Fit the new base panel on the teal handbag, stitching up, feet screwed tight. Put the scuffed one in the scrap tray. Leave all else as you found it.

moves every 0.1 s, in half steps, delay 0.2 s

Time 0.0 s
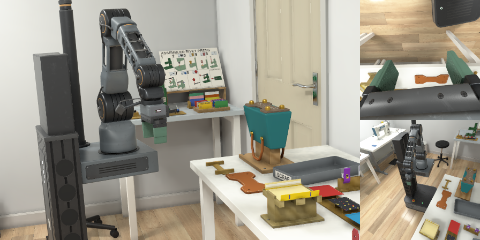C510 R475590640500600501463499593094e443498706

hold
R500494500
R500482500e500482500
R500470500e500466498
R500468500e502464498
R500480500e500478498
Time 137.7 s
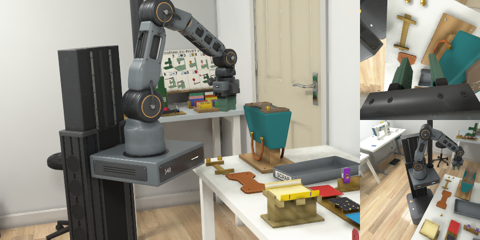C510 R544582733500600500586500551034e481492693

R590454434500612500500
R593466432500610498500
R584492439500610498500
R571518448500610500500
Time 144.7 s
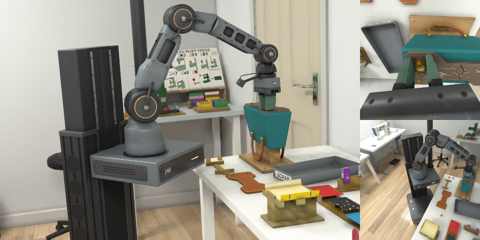C510 R574583712500600500478500598024e499498691

R500500500502620498500
R500500500502620498500
R500498500502618500500
R500498498502618500500
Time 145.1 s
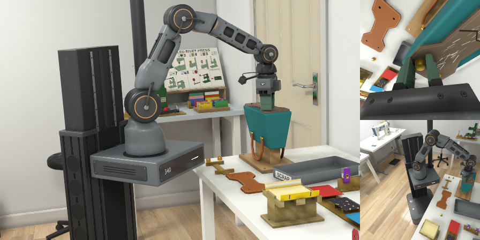C510 R574583712500600500554500584024e499498691

R500500498502618500500
R500500500502620500500
R500500500500620500500
R500500500500618500500
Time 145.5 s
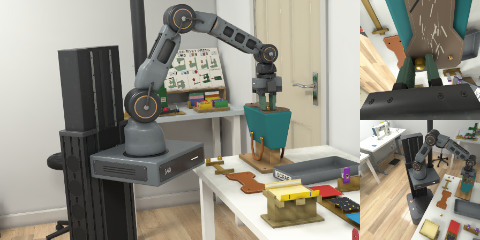C510 R574583711500600500599500511024e499498691

R500500500502616500500
R500500500502600500500
R500500500500576500500
R500500500500542500500
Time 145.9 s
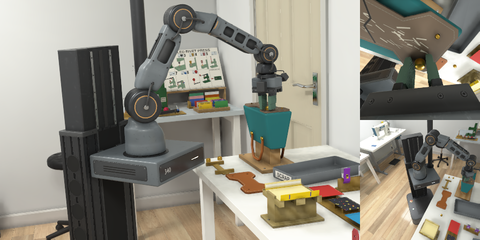C510 R574583711500600500571500429024e499498691

R500500500500514498500
hold
hold
R498500500500496502476
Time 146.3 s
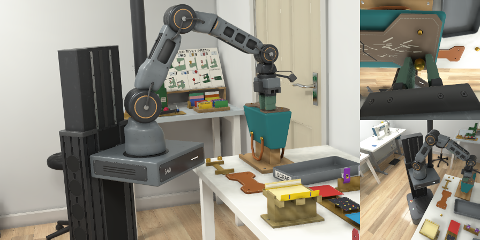C510 R574583711500600500541500409024e499498691

R498500500500494502500
R500500500500494500500
R500500500500488500500
R500500500500466500500
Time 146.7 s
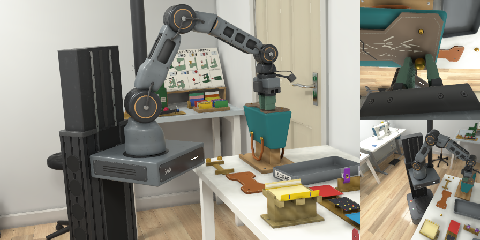C510 R574583712500600500543500410024e499498691

R500500500500438500500
R500500500498412500500
R500500500498392500500
R500500500498382500500
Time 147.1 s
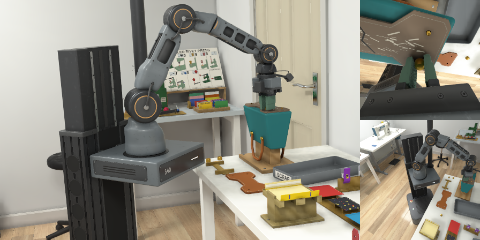C510 R574583712500600500565500424018e499498691

R500500500498380500500
R500500500498382500500
R498500500498380500500
R498500500498382500500
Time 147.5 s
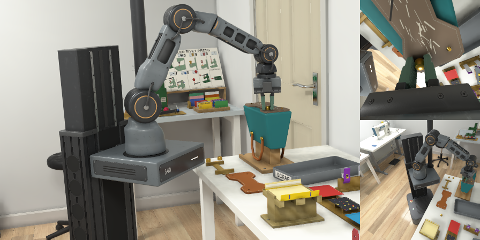C510 R574583711500600500600500498018e499498691

R498500500498382500500
R498500500498380500500
R498500500498380500500
R498500500496382500500
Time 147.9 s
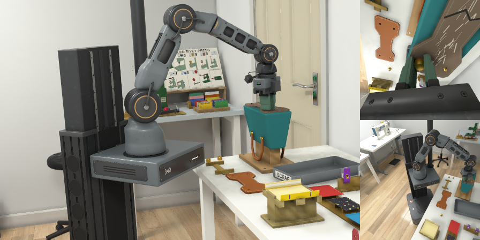C510 R574583712500600501555499584018e499498691

R498500498496382500500
R498500498496380500500
R498500498496380498500
R498500498496382498500
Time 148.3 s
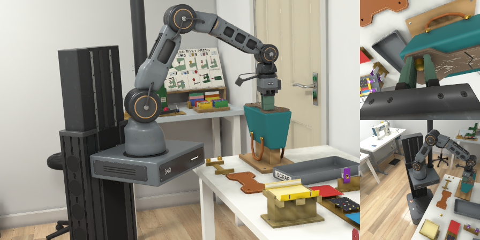C510 R574583712500600501469499595018e499498691

R498500498496380498500
R498500498496380498500
R498500498496380498500
R498500498496380498500
